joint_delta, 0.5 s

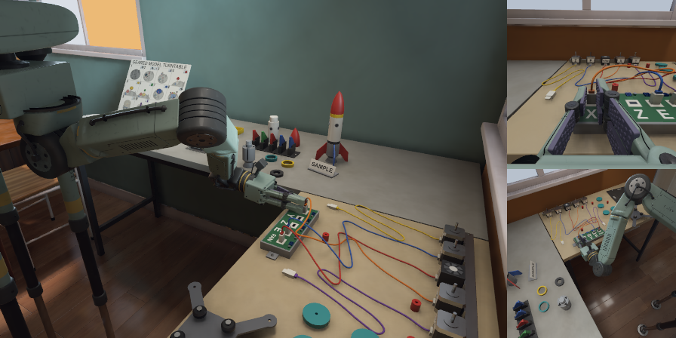R joints 9 109 -129 119 -151 111 140, 772 150 47, 93 -36 -10, -36 -93 1, 14. Torso joints 604. Base. Camera 766 -619 502, -14 89 -43, 99 16 1

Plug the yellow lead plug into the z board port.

R558540611530609434445515 B500500500
